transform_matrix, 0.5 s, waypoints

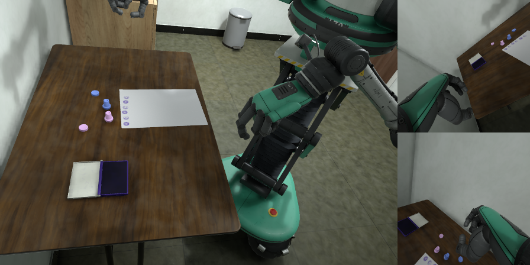R 432 -467 326, 34 9 -94, 85 -47 26, 10, tips 17 29 107, 18 65 108, 6 43 74, -10 40 66, -21 39 60. L 493 -8 259, -1 1 -100, -75 67 1, 38, tips 15 -20 124, 24 -73 125, 6 -73 125, -10 -40 66, -21 -39 60. Camera 965 86 655, -65 -32 -69, -57 81 16
right matrix: 0.412 0.846 0.339 0.432 0.880 -0.465 0.091 -0.467 0.235 0.261 -0.936 0.326; gripper: 0.010; thumb: 0.017 0.029 0.107; index: 0.018 0.065 0.108; middle: 0.006 0.043 0.074; ring: -0.010 0.040 0.066; little: -0.021 0.039 0.060
left matrix: -0.665 -0.747 -0.008 0.493 -0.747 0.665 0.006 -0.008 0.001 0.010 -1.000 0.259; gripper: 0.038; thumb: 0.015 -0.020 0.124; index: 0.024 -0.073 0.125; middle: 0.006 -0.073 0.125; ring: -0.010 -0.040 0.066; little: -0.021 -0.039 0.060

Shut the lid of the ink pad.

right matrix: 0.632 0.560 0.536 0.513 0.533 -0.816 0.224 -0.517 0.563 0.144 -0.814 0.355; gripper: 0.009; thumb: 0.017 0.029 0.106; index: 0.017 0.064 0.108
left matrix: -0.665 -0.747 -0.008 0.494 -0.747 0.665 0.006 -0.008 0.001 0.010 -1.000 0.258; index: 0.024 -0.074 0.125; ring: -0.010 -0.040 0.067; little: -0.020 -0.039 0.060
